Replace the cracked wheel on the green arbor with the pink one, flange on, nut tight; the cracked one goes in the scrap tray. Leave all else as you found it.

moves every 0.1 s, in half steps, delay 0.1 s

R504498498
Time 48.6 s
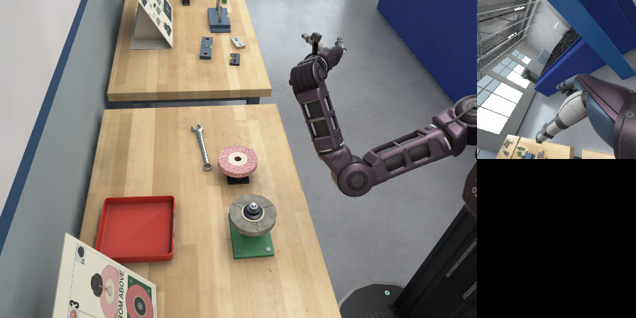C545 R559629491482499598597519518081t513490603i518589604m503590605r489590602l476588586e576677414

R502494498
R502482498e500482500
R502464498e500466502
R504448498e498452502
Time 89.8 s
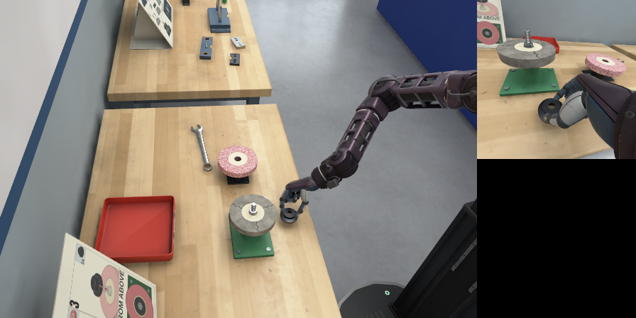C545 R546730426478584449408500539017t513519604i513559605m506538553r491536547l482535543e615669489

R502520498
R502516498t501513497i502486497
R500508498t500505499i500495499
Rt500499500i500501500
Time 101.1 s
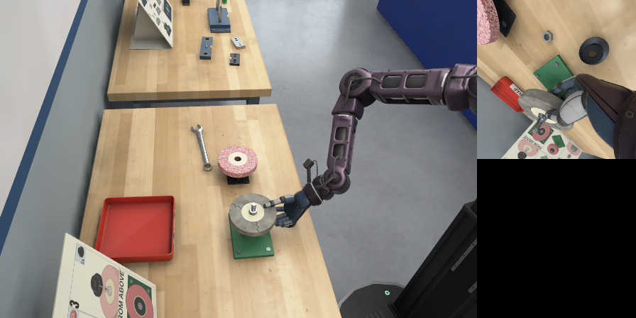C545 R527714415405492471491600501014t513524604i522551605m503551604r490551602l478550592e588656476

R504496500500502510500
R504494496500500510500t505532485i501482493l499499500
R506484496500500508500
R504474498500500506500
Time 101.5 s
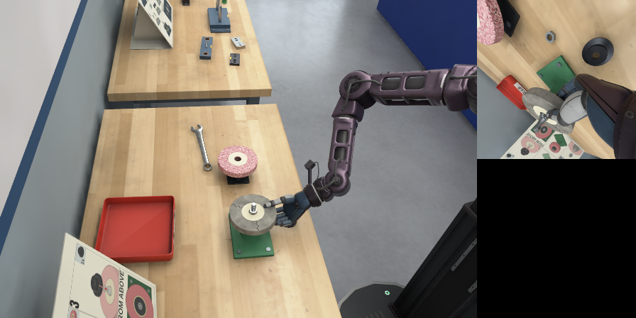C545 R527714416405487471486599502014t513525604i517553606m503552605r490551602l478549592e588657475

R504468498i499479492l499499500
R504464498
R504458498
R504450498
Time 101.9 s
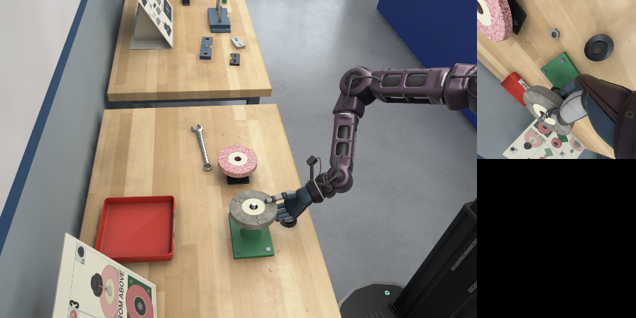C545 R527707416405487471485599502014t514527604i513554606m503552605r490550602l477548592e588654477

R502440498t501529485i503479491l500499500
R500432504e500462520
R499446532500510496500e507458528
R499468566502522488500
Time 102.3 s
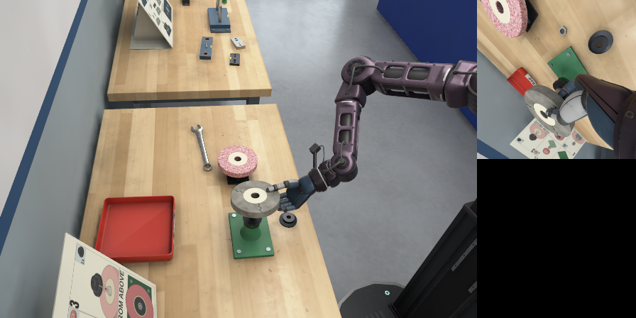C545 R527696418404488473487599503014t514527604i513554605m502552604r490549602l477547592e589647482

R498484590502530482500
R496488600500532482500
R496492602498534482500t499529486i504478492
R496494600498534480500
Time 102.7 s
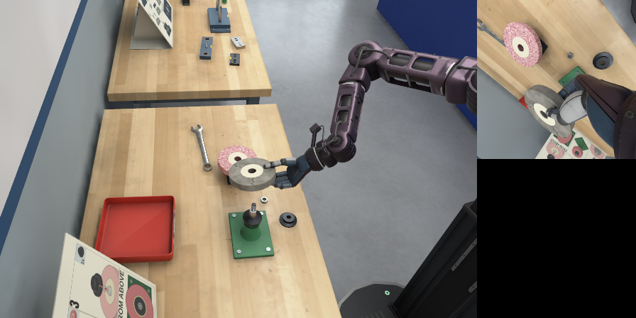C545 R526695438400501494501600504014t514527604i513554605m502552605r490550602l477547592e594640489

R496498602498534480500
R494500602496534480500
R494504602494534482500
R494506600494534482500
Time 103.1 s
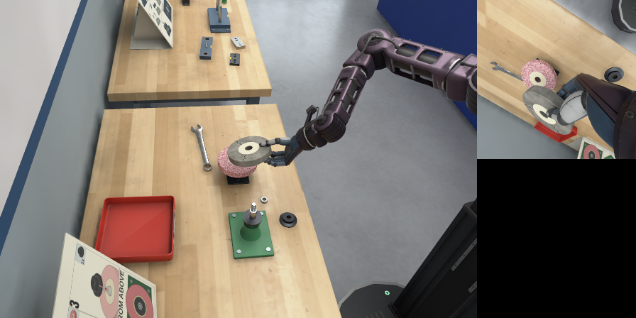C545 R524696460403516518517599499014t513527604i515554606m503553605r490551602l477548592e599635495

R496510598494532482500
R496512594492530484500
R496514582492528486500
R495514568494524488500
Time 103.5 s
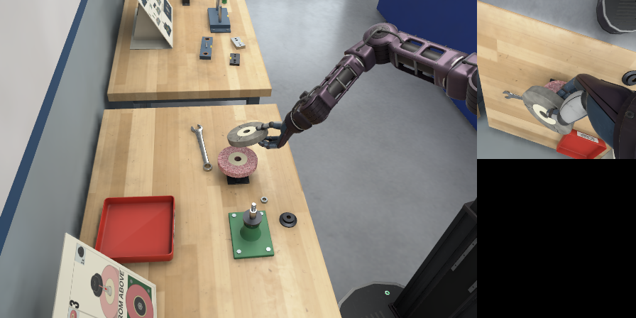C545 R523700480412530536528596489014t513527604i515554606m503553605r490551602l477548592e602633497

R499508538
hold
hold
hold
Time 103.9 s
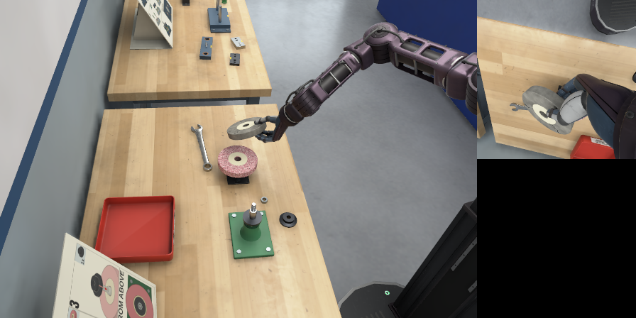C545 R523701485415533541530594486014t513527604i515554606m503553605r490551602l477548592e602633497

hold
hold
hold
Rt499529486i501477491l500499500
hold
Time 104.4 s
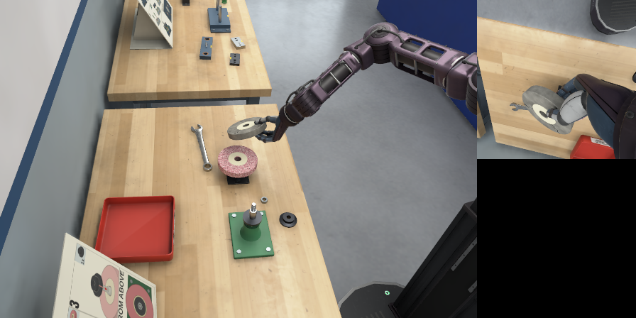C545 R523701485415533541530594486014t513526604i518553606m503553605r490551602l477548592e602633497

hold
Rt500532484i494483493m501494498r500497499l499497499
hold
Rt503534484m501495499 B503499503
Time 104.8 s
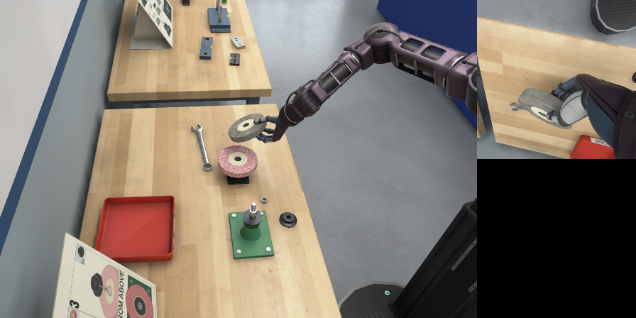C545 R523701485415533541530594486015t510524604i520551605m504552605r490552602l476549592e602633497

B511495513
B524489526
Rt503532485i497481492m500493498l501497499 B536484539
B546481549
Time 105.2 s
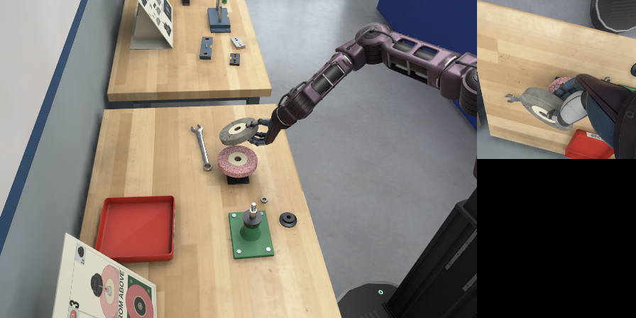C545 R509700476412533535530595488015t511525604i519552606m504552605r489552602l476549592e586633492

B553479558
B557477562
B558477563
Rt504532485m500492497l502497499 B557477562
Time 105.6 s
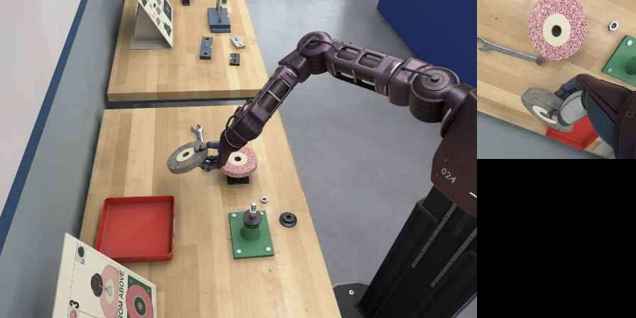C545 R471701444407533518533594494015t511525604i517552606m504552606r489551602l476548592e545633475

B553479557
B544482548
B535485538
B522490525
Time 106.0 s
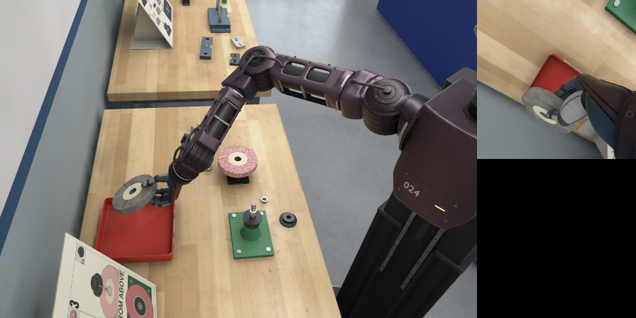C545 R445702413406533505533594499015t511525604i517553606m503552606r489551602l476548591e514633456

B510496511
hold
hold
Rt505531485i499479491l502498499
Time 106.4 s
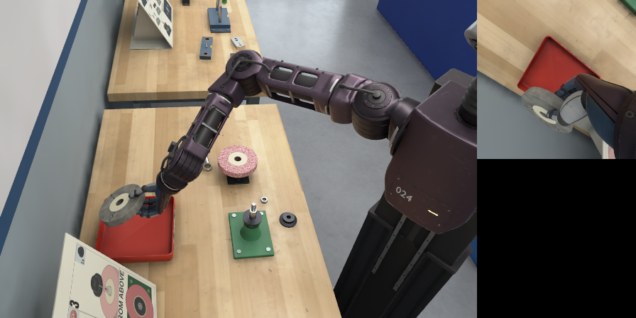C545 R444701410406533503533594499015t511525604i517553606m503552606r489551602l476548591e511633453

hold
hold
Rr500499500l501500500
hold
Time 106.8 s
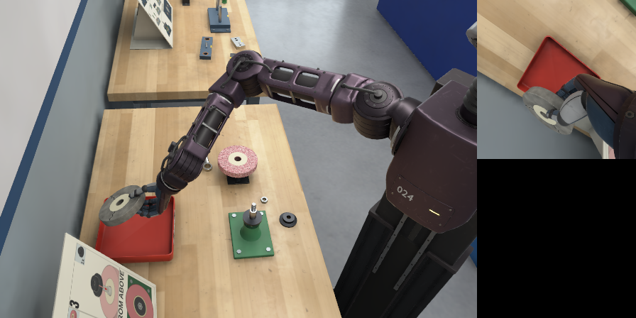C545 R443701410406533503533594500015t512525604i516553606m503552606r490550602l477547591e511633453

hold
E493499
E470496
E438491
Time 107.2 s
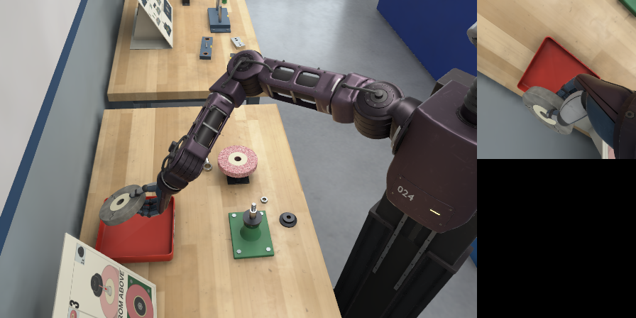C545 R443701410406533503533594500015t512526604i515553606m503552606r489551602l478547591e511633453

Rr500498500l499500500 E408486
E394484
E401485
E428490
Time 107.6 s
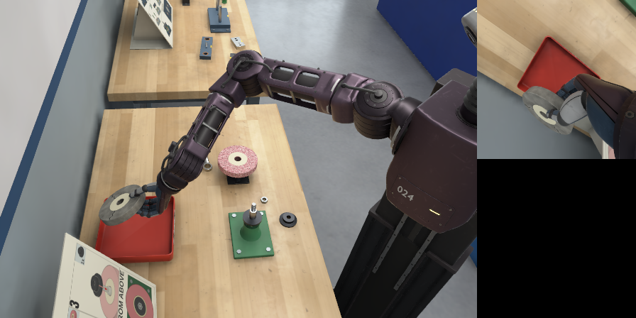C545 R443701410406533503533594500015t512526604i515553606m503552606r489550603l477547591e511633453

Rr500497499
hold
hold
hold
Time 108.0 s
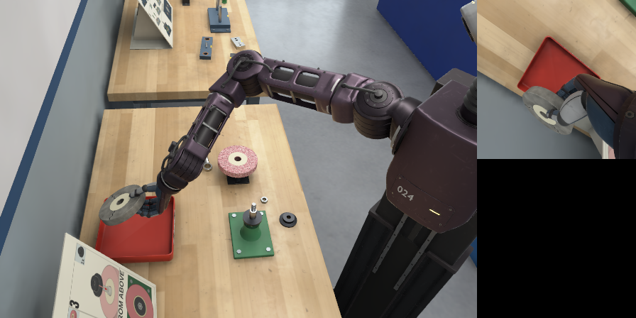C545 R443701410406533503533594500015t512525604i515553606m503552606r489550602l476547591e511633453

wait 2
R504500499
R502520498
R500540498500502502500
R498546498
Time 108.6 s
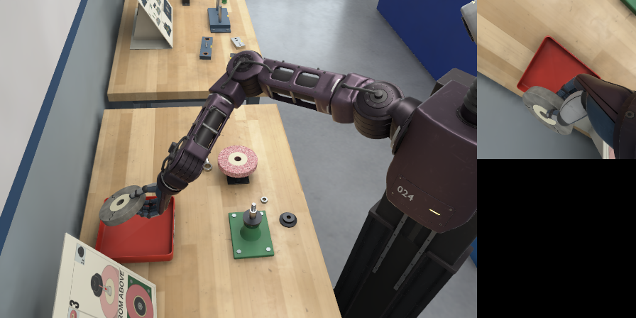C545 R443704410406533503533594499015t512526604i515553606m503552606r489550602l476547591e510635451

R498538498498502502500
R502522500
hold
hold
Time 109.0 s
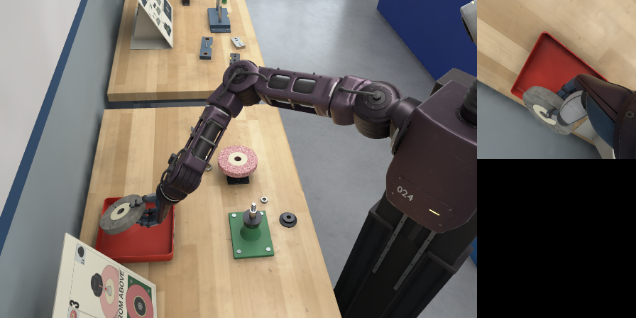C545 R442711410406533504533595499015t512526604i515553606m503552606r489550602l476547591e509637449

hold
hold
hold
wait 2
R500520500
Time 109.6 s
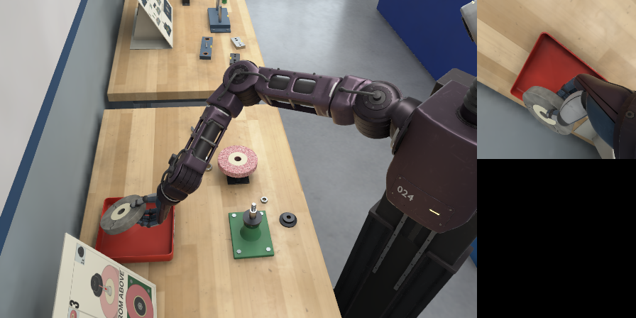C545 R442711410406533504533595499015t512526604i515553606m503552606r489550602l476547591e509637449

R496542501
R494550501
R496540501
R500530500
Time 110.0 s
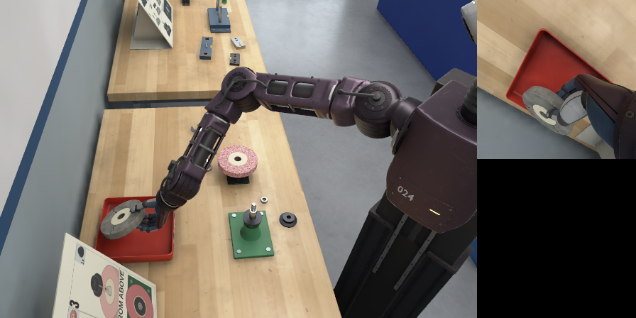C545 R440720410406533504533595499015t512526604i515553606m503552606r489550602l476547591e508642444

R504522499t502523491i501483494m500494497r500498500
R504510499t500509497i501494498m500498499r500499500
R504502499t500499500i500501500m500501500r500501500l500501500
Rt500497500i499503500m500503500r500503500l500502500
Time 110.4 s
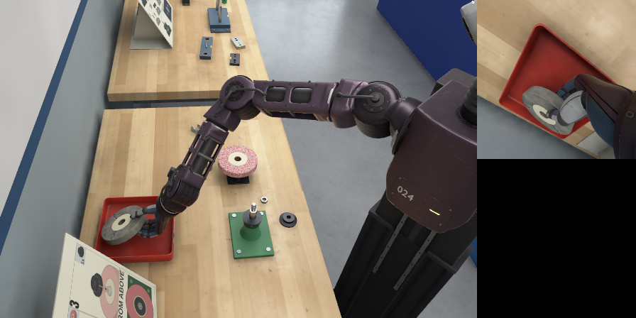C545 R440724410405532504532595499016t512525604i516554606m503553606r489551603l476547591e508644443

R502498500500500500500t500495500i499504500m500505500r500504499l501503500
R502498500t500484500i500515499m501515499r500515499l501521500
Rt500487500i501516498m501516499r501515499l501523500
Ri502512498m501514498r501512499l501518499
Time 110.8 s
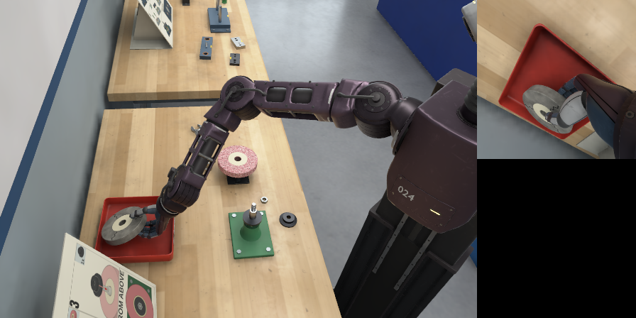C545 R440724410406533504532595499039t512515604i515567606m503565606r488563603l477562592e508644443

Ri502506499r502509498l500506499
Ri502502499l500499500
Ri502498500m500499500
Ri501496501m500497501r500497501l500497501
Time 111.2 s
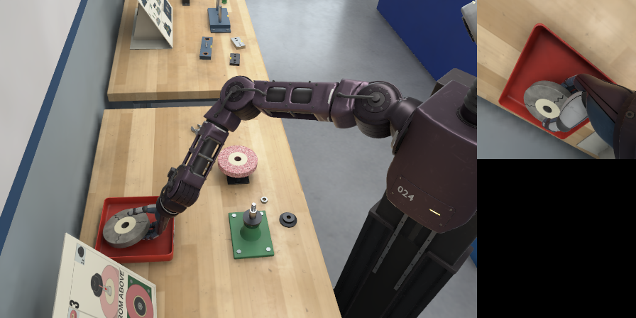C545 R440724410405532504532595499054t512509604i518576604m504576604r490575601l477573591e508644443

Ri501494501m499496501r499495501
Ri500494501m499495501r499495501l499497501
Ri500494500m500495500r499496501
Ri500495500m500496500
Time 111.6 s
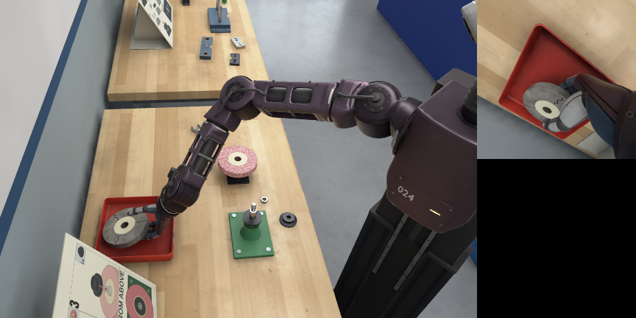C545 R440724410405532504532595499050t512509604i519571605m503571605r490571602l477571592e508644443

Rm500497500r500497500l500498500
Rm500497500r500498500
Ri499497501
hold
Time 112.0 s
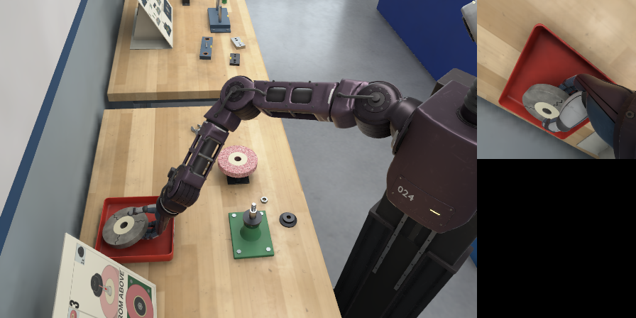C545 R440724410405532504532595499047t512509604i518569606m503569605r489569602l477569592e508644443

Rl500501500
Rm500498500
R502496498499500496500l500501500
R500494498500500488500
R498494500501500482500r501498500
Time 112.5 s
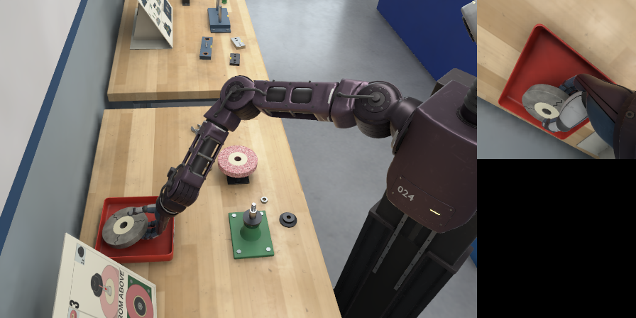C545 R440724410407536504536593499047t512510604i518569606m503569606r489569602l477570592e507643443

R496492501500500476500i499497499
R498494500499500474500
R500498498499500474500r500499500
R502504498499500474500
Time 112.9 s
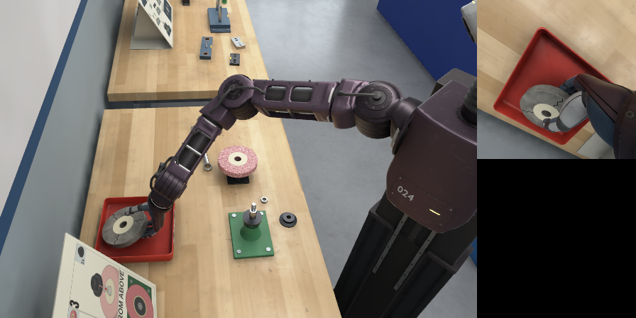C545 R439724410414552504552586498046t512510604i517568605m503568605r490568602l477571592e506642440

R504506499499500474500i500499500
R506506499497500474500
R504508499497500474500i501500500m500501500r500501500
R506510499499500474500
